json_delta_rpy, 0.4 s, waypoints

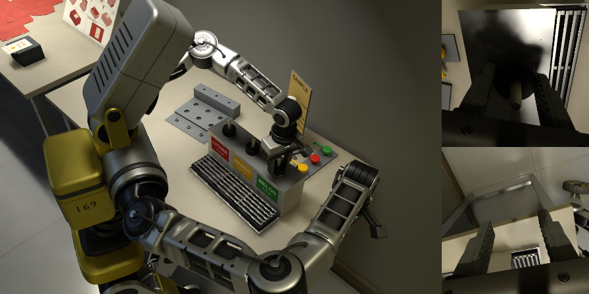R 449 -340 243, 0 0 -100, -96 -29 0, 50. L 465 -42 172, 0 0 -100, -100 -5 0, 44. Base. Camera -2 -694 1062, 28 64 -72, 92 -40 0

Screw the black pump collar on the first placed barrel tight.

{"right": {"position": {"x": 0.1, "y": 0.1, "z": 0.0}}, "left": {"position": {"x": 1.8, "y": 1.4, "z": -1.2}, "rotation": {"roll": -0.1, "pitch": 0.0, "yaw": -50.9}, "grip": 0.34}, "base": {"forward": -0.1, "left": 0.0, "turn_left": 0.0}}
